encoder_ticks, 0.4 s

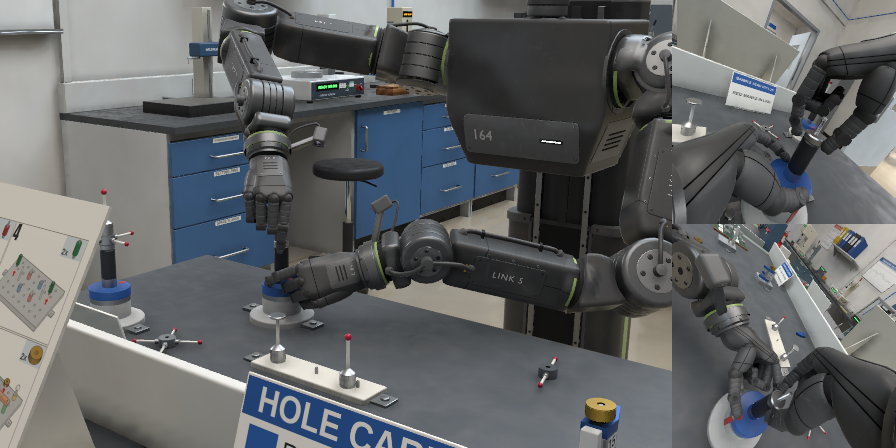R joints 111 54 -124 114 83 -33 18, 502 -159 111, 0 0 -100, 71 70 0, 13, tips 13 21 105, 13 56 106, 6 38 60, -8 34 54, -18 34 48. L joints 30 11 -52 93 38 -31 65, 499 -152 55, -11 -91 -41, -99 13 -2, 22, tips 18 -16 105, 17 -64 105, 5 -38 53, -8 -36 48, -18 -35 43. Torso joints 692. Base. Camera 1348 604 416, -76 -60 -24, -62 78 1
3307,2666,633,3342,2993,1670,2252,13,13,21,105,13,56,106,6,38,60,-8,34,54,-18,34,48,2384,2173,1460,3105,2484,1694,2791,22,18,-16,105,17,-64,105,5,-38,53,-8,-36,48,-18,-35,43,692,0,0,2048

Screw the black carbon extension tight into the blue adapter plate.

3305,2665,633,3338,2998,1671,2246,2,1,30,104,25,47,105,6,38,60,-8,34,54,-18,34,48,2386,2169,1453,3090,2487,1688,2789,7,13,-23,103,13,-57,104,5,-38,54,-8,-36,48,-18,-35,43,691,0,0,2048
